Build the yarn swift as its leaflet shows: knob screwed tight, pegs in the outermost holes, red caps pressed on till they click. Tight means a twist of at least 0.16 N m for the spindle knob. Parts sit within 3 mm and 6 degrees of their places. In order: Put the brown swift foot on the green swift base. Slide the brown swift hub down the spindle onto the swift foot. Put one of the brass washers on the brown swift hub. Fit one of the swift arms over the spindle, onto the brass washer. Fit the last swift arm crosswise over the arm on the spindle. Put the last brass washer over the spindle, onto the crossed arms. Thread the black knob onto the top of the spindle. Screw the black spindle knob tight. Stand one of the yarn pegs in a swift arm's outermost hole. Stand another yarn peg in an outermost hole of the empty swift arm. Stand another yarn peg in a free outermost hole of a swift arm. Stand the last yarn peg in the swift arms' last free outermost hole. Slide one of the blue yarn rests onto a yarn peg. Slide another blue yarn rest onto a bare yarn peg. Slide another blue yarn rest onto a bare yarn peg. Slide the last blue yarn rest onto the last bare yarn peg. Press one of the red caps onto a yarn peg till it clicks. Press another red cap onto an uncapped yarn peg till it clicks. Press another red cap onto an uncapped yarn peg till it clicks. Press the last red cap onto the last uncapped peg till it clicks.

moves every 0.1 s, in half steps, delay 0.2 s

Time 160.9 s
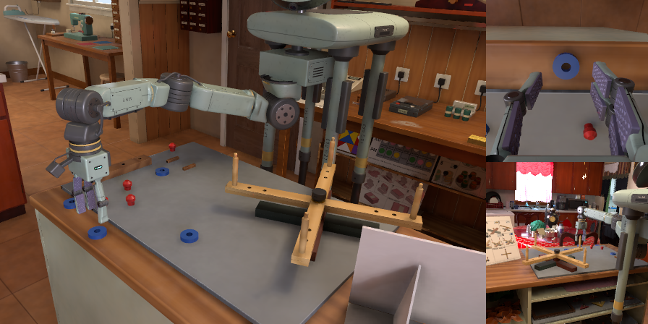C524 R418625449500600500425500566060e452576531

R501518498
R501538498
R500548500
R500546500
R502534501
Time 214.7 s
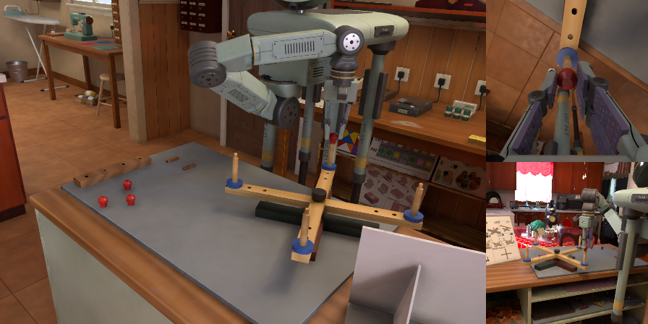C524 R565596513500600500401500517023e477553513

hold
hold
hold
R498492499
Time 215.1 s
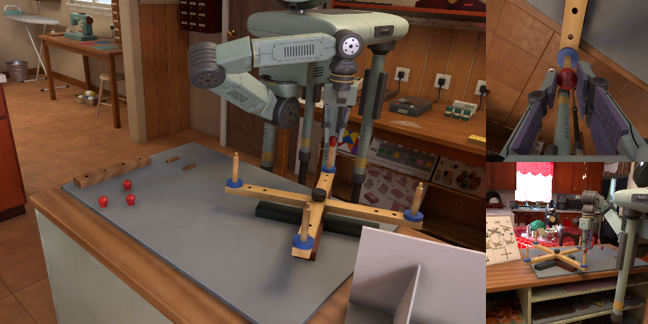C524 R565598513500600500401500517023e477553513

R498482499
R498482499
R500486500
hold
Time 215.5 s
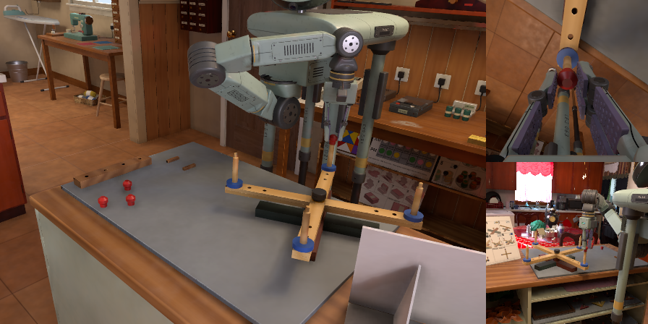C524 R565596513500600500401500517023e477553513

R500500500500500500515
hold
R500500500
hold
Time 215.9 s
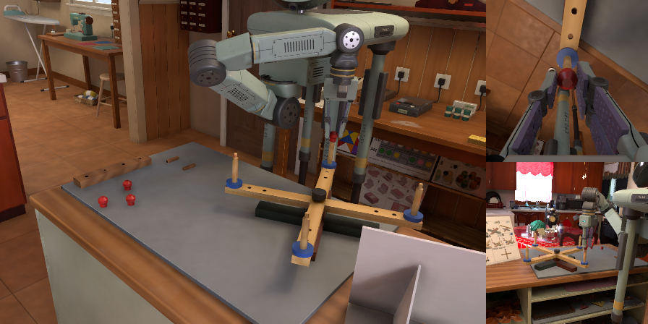C524 R565594513500600500401500517023e477552514

hold
hold
hold
hold
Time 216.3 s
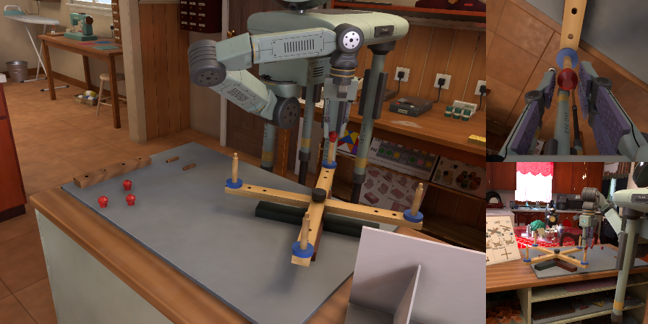C524 R565594513500600500401500517032e477552514

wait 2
R500496500
R500482500e503500497
R498468499500500500505
R492464499
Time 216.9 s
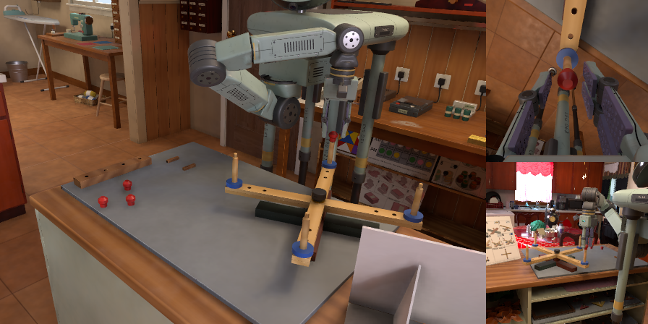C524 R565594513500600500401500517038e477552514

R481468499
R460478497
R439490495
R419500493e441550528
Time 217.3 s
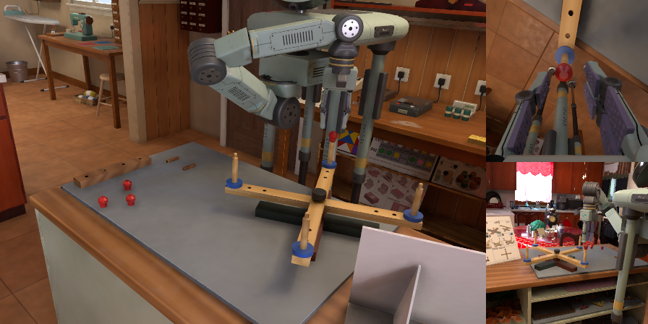C524 R563586513500600500401500517043e476551515

R404508491e429550551
R397516488e424530592
R396520490e427512621
R398520491e442506627
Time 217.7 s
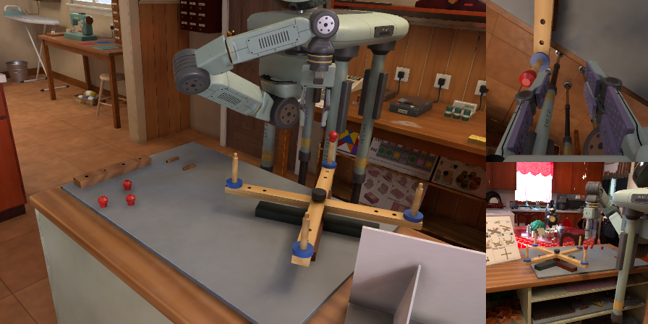C524 R547586511501600500401501517043e464560523

R398522491e455504631
R398524491e471500629
R399522489e481506611
R396522490e487510601
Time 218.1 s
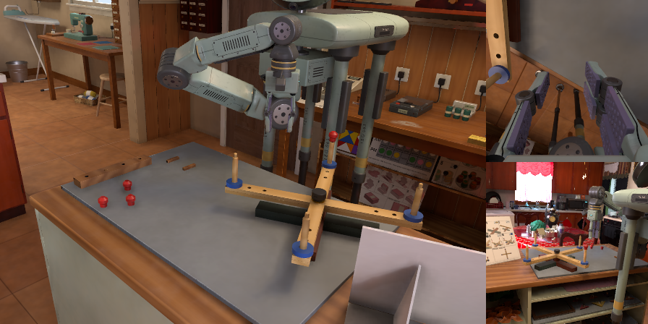C524 R524591509501600500401501517043e450563550

R398522491e496506589
R396524490e501506582
R397522488e507498572
R399522489e507502557
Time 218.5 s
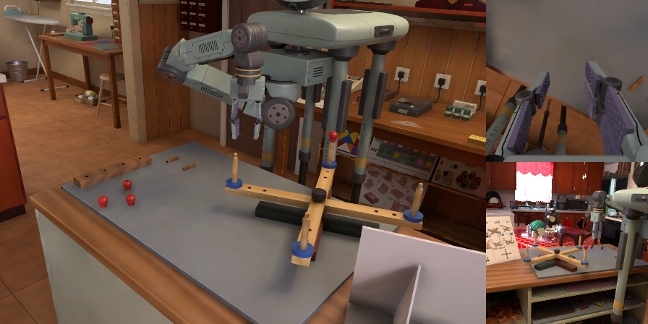C524 R501596507501600501401501517043e447565573

R394522489e510496549
R397524488e505504536
R397522488
R399524489e500508515
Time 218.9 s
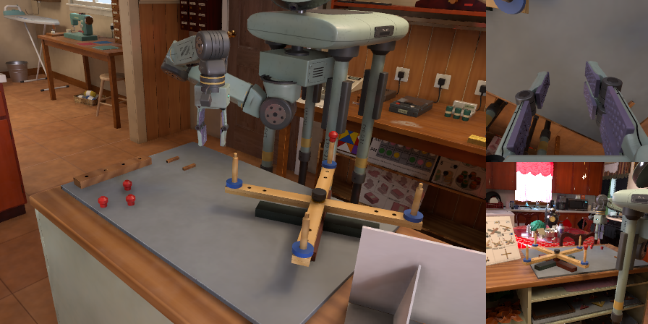C524 R479601505501600501401501517043e449566586

R397524488e505492513
R397522488e500502504
R395524487
R399528487
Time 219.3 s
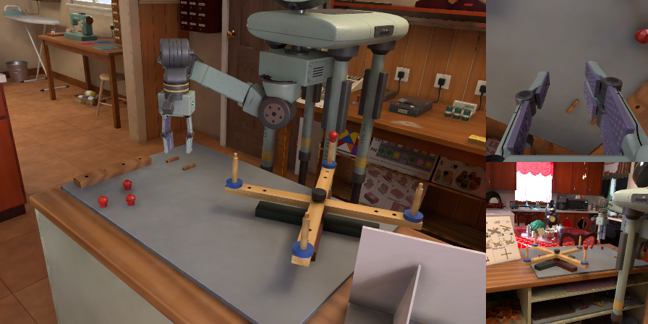C524 R456606503501600501401501517043e449567590

R399530489
R411532490
R433534490
R455530493
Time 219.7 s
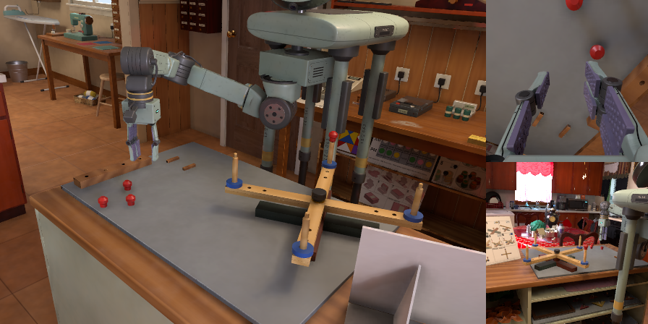C524 R433612501501600500401501517043e447572588

R479524494
R493512495
R499504497
hold
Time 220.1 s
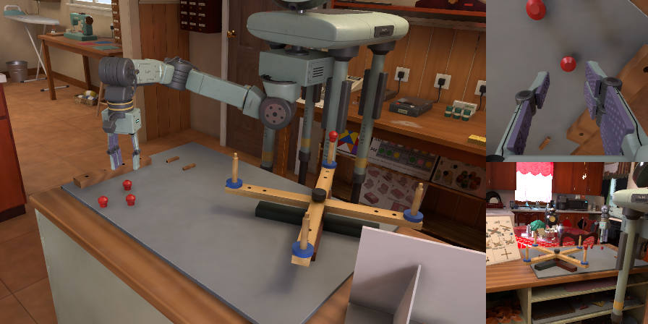C524 R423618500501600500401501517043e445575585

hold
R501518498
R501538498
R500550500
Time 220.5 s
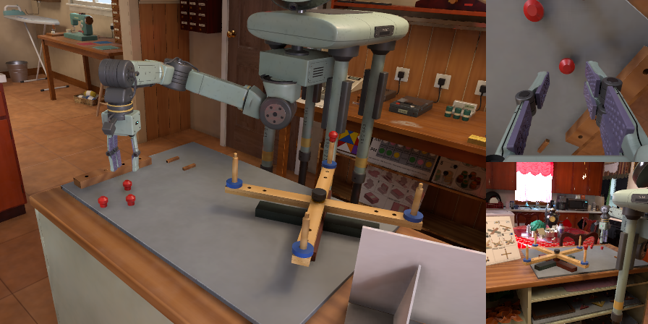C524 R423619500500600500401500517043e445575585

R500548500
R500534500
R500520500
hold
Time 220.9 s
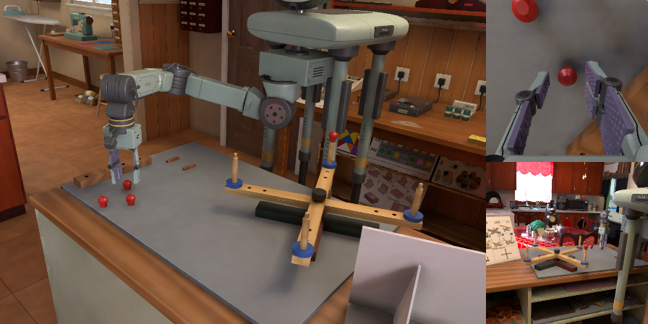C524 R423629500500600500401500517043e444580586

hold
R500500500500500500460
R500500500500500500460
R500500500500500500460
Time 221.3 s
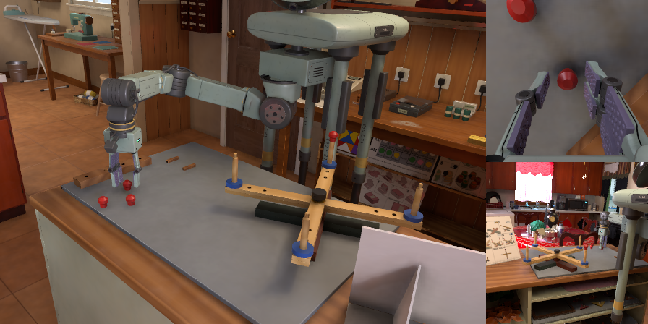C524 R423630500500600500401500517043e444581587

R500500500500500500461
hold
hold
hold
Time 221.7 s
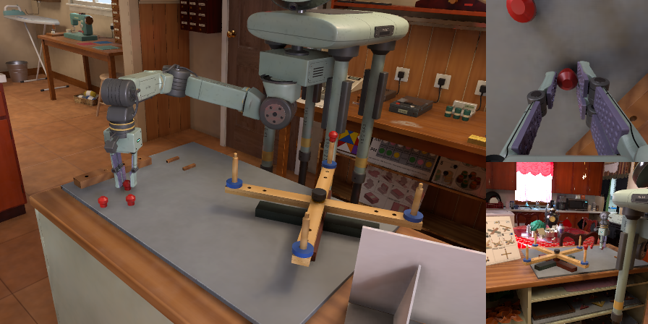C524 R423631500500600500401500517024e444581587

hold
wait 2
R503484499
R510468497
R526454493
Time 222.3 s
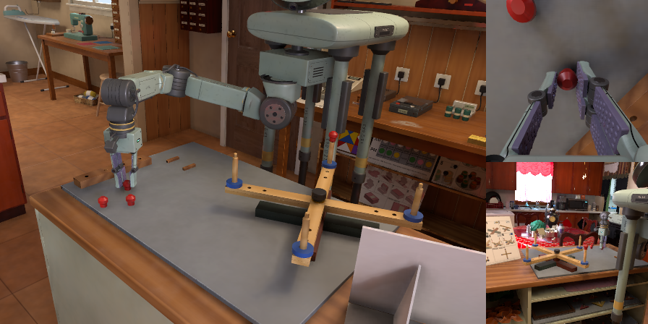C524 R423631500500600500401500517023e444581587

R547448487
R566444481
R578444478
R585448476
